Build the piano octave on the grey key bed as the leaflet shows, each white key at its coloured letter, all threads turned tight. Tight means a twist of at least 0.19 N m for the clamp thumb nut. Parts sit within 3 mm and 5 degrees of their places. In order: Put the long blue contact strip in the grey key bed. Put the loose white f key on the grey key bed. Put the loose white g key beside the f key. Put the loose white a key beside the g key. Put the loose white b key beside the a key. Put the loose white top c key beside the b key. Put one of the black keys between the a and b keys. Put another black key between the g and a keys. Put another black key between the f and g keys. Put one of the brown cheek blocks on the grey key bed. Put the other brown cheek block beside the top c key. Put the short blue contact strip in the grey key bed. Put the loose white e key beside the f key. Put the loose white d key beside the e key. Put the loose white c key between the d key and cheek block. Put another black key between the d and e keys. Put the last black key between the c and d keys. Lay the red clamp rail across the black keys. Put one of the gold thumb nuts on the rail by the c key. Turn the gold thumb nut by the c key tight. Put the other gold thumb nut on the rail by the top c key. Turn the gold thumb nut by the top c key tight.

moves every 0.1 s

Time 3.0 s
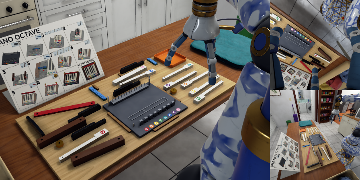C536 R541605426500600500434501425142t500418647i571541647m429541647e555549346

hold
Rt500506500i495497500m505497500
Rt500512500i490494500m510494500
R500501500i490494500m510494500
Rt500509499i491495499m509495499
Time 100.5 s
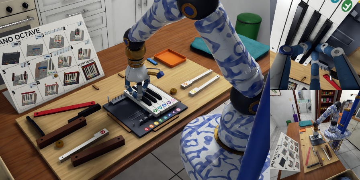C536 R500673478505600505425507434008t500483647i506505646m491505645e538560425

Rt500499500i501500500m500501500
Ri501501500m499501500
Rt500498500i502501500m498501500
Rt500498499i502501500m497501500
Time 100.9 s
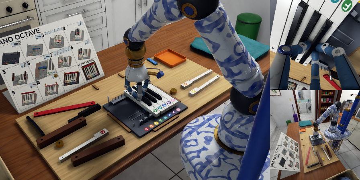C536 R500673478505600505425507434010t500481647i507506646m491506645e538560425

Rt500497499i504501500m497501500
Ri503501500
Rm498501500
hold
Rt500499501
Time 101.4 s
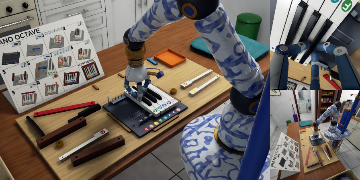C536 R500673478505600505425507434017t500479647i510507646m487508645e538560425

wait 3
R501500501
Rt500498500
hold
Rt500497501
hold
R500499500
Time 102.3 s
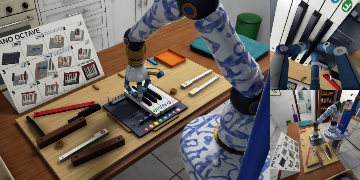C536 R500673478505600505425507434016t500479646i510507646m487508645e538559425

R500495500t500497501
R500490499500499500500t500497501
R496489490500494500500
R491490480499488500500i505502500m497501501
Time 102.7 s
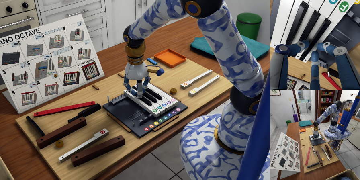C536 R499669477504600505428507431018t500476647i510507646m487508645e540558424

R486493469498481499500t500495499i512506500m492505501
R482496461498476499500t500493499i514507500m489506501
R479498454498472500500t500495499e505498487
R478499451498470500500t500498500m494503501
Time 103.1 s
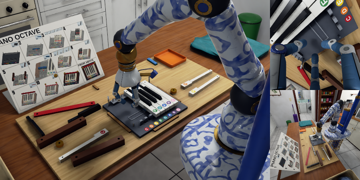C536 R491667460503600504456505410038t500470647i522513646m478513646e543556420

R477500449497468500500i503501500
R476500449497468500500m498501500
R476500449498469501500
R476500449498469501500
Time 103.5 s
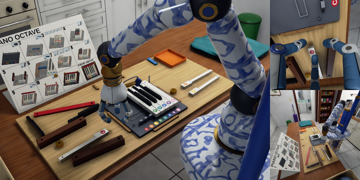C536 R481667441503600503497503400042t500470647i525514646m475514647e542557415

R478502452497470501500e491507487
R481505458498474501500
R484507465498478501500
R488509473498483501500
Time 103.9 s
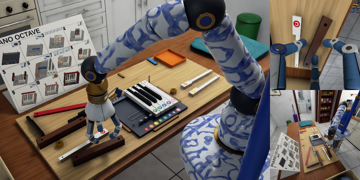C536 R471669419501600501543500410043t500470647i525514646m475514646e537561410

R492510483499490501500
R496509491500495501500
R499506497
R500502500499500500500
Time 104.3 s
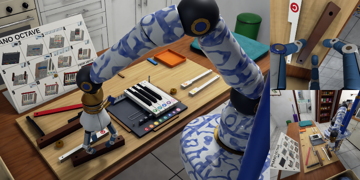C536 R468673414500600500552500415043t500470647i525514646m475514646e535563409

R500500500499500500500
hold
hold
R500504501
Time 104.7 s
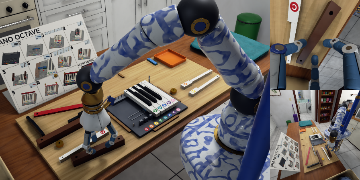C536 R468673414500600499552499415043t500470647i525514646m475514646e535563409

R500509501
R500512501
R500512500
R500509500
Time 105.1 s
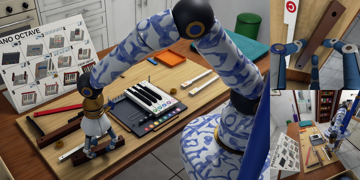C536 R468678414500600499552499415043t500470647i525514646m475514646e532565409

R500505500
hold
R500501500
Rt500502500i499500500m501500500
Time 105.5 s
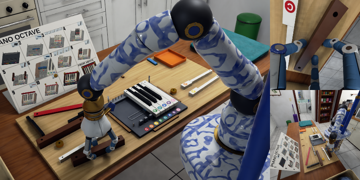C536 R468680414500600499552499415043t500470647i525514646m475514646e531565409

Rt500505500i494497500m506497500
Rt500505500i492495500m509495500
Rt500505500i496498500m504498500
Rt500500499i496498500m504497500
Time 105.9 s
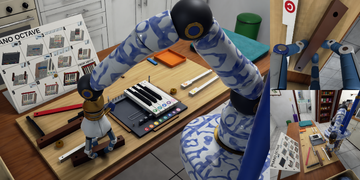C536 R468680414500600499552499415032t500474647i520512647m480512647e531565409

Rt500504499i498498499m502498499
Rt500507497i494495497m507495497
Rt500509497i494495496m507495496
Ri493495497
hold
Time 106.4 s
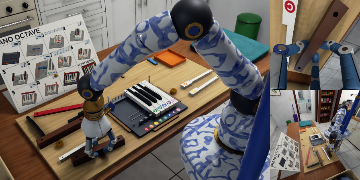C536 R468680414500600499552499415028t500475646i517511645m483511645e531565409

Ri496495498m504495498
Rm503495498
Ri495496498m505496498
hold
R500496501
R501491501
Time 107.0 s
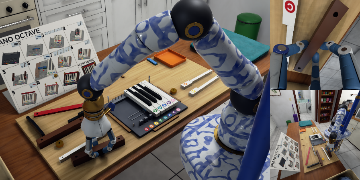C536 R468679414500600499552499415026t500475646i515511645m484511645e532565409

R501483504501503500500
R502477507501506500500
R505473516500514500500
R507472525500523500500e515490505
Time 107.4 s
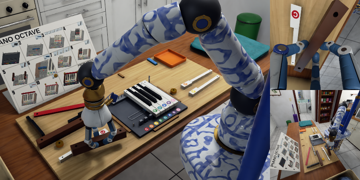C536 R469670418500600500542500409026t500475646i515511645m485511645e537561411

R509476535500531499500e513491505
R511481542500538499500e509493507
R513487548501542499500
R514491548501543499500
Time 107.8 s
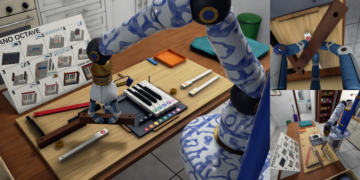C536 R475661436501600500488500401026t500475646i515511645m485511645e542558414

R512495545501541499500
R511498541501537499500
R509501534501531499500
R507503527501524499500e492505500
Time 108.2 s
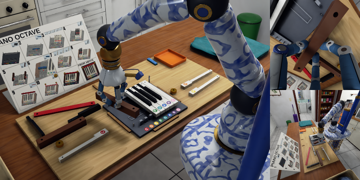C536 R480660454502600500436501423026t500475646i515511645m485511645e541558417

R505506518501516500500
R503507510501509500500
R501505505
R500502501
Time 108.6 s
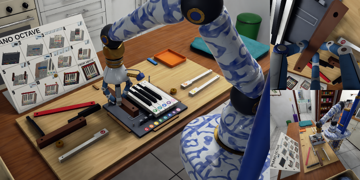C536 R482662459502600501424502435026t500475646i515511645m485511645e538559417

R500500499501500500500
hold
hold
hold
R500500501
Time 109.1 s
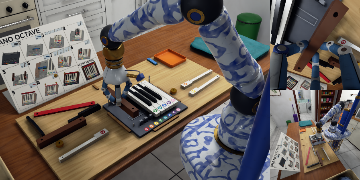C536 R482663459502600502424503435026t500475646i515511645m485511645e538559417

R500502501
R500504500500499499500
R500505500
R500505500
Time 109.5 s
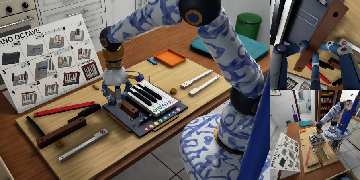C536 R482664459503600502425504434026t500475646i515511645m485511645e537560417

R501505500
R500505500
R500504500
R500504500
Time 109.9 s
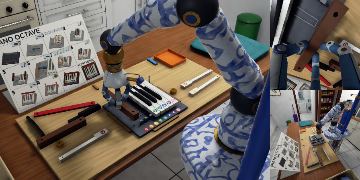C536 R482667459503600502425504434026t500475646i515511645m485511645e536561417

R500505500
R500505500
R500505500
R500505500
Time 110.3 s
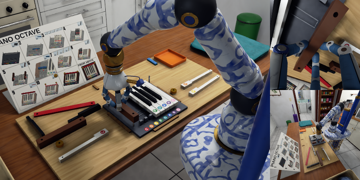C536 R482669459503600502425503434026t500475646i515511645m485511645e535562418

R500505500
R501504500
R501504500
R500505500
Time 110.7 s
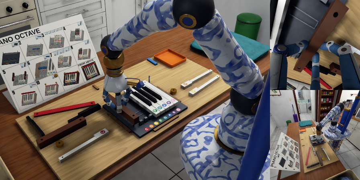C536 R482671459503600502425504434026t500475646i515511645m485511645e534562418

R499505500
R500505500
R501505500
R500505500
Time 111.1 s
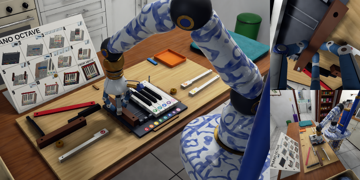C536 R482674459503600502425503434026t500475646i515511645m485511645e533563418

R499503500
R500503500
R500503499
R500503499
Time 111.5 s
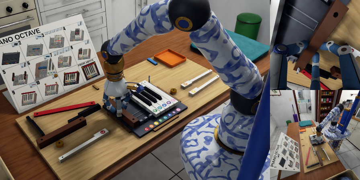C536 R482676459503600502425503434025t500475646i515511645m485511645e532564418

R500503500
R500503500
hold
hold
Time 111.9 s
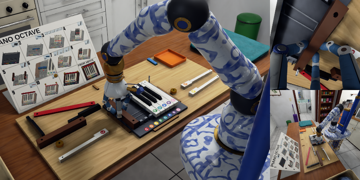C536 R482677459503600502425503434026t500475647i515511645m485511645e531564418

Ri497495498
Rt500503499i499498499m502498499
Rt500499500i500501500m499500500
Ri501501500m499501500
Rt500499500i502501500m498501500
Rt500498500m498501500
Rt500497500i503501500m497501500
hold
Rt500499500i505502501m495502501
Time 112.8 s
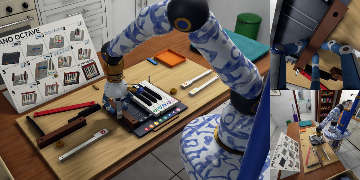C536 R482677459503600502425503434033t500471647i518513645m482513645e531564418

Rt500501500i505501501m495501501
Ri505501501m495501501
hold
hold
R499500500
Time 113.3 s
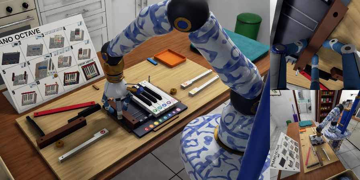C536 R482677459503600502425503434039t500472647i523514646m477514646e531564418

Ri501500500
R500500500
hold
hold
R500494500
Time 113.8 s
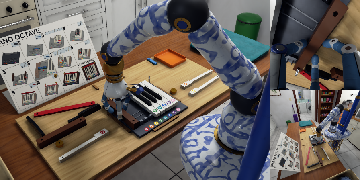C536 R481677459503600502425503434040t500472647i524514646m477514646e531564418

R500488499
R495484497500495500500
R487485494500488500500t500499500i501501500m498501500e502499497
R476491488499477500500e494505498
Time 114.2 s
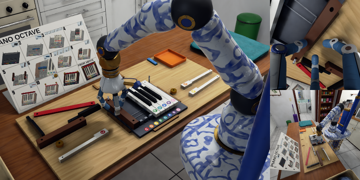C536 R479671458503600502431503428040t500472647i524514646m476514646e533563418

R466497482499466500500e486510500
R458500478499460500500i501500500e482514502
R455500476498457501500e480517504
R454500476498456501500
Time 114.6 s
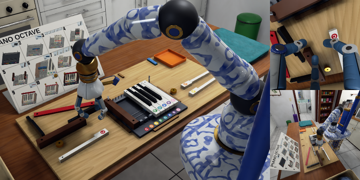C536 R458670448502600501490501400043t500471647i525515646m475515646e525569418

R454500477499456501500
R457501478499459501500
R462502480498463502500
R469503484499470502500
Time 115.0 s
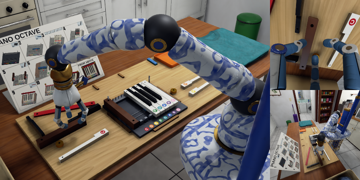C536 R442671440502600500543499410043t500471647i525515646m475515646e516580422

R475504488499477501500
R484506491499484501500
R491507496499491501500
R496504498500496501500
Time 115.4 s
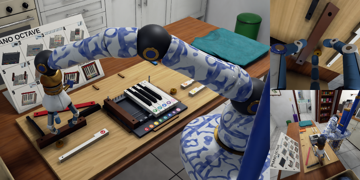C536 R434673436501600499565499424043t500471647i525515646m475515646e511587423

R499501499500499501500
hold
hold
R499505501e499503496
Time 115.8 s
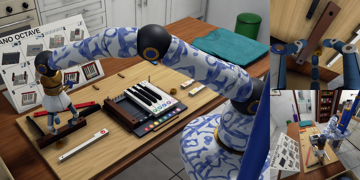C536 R434674436500600499565499424043t500471647i525515646m475515646e511587423

R499509501
R500511500
R500510500
R500507500
